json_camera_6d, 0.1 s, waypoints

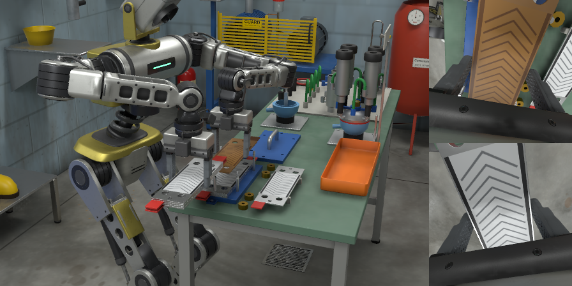R -60 88 1407, 0 93 37, 93 13 -34, 80. L 47 22 1663, 0 93 36, 93 13 -34, 79. Base. Camera 708, 0 -93 -36
{"right": {"position": [-0.060, 0.088, 1.407], "rotation": [0.362, -0.339, 0.868, 0.932, 0.135, -0.336], "gripper": 0.080}, "left": {"position": [0.047, 0.022, 1.663], "rotation": [0.360, -0.338, 0.870, 0.933, 0.126, -0.337], "gripper": 0.079}, "base": [0.000, 0.000, 0.000]}

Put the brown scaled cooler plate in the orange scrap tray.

{"right": {"position": [-0.060, 0.086, 1.407], "rotation": [0.362, -0.340, 0.868, 0.932, 0.134, -0.336], "gripper": 0.070}, "left": {"position": [0.136, 0.005, 1.676], "rotation": [0.359, -0.340, 0.869, 0.933, 0.127, -0.336], "gripper": 0.069}, "base": [0.000, 0.000, 0.000]}
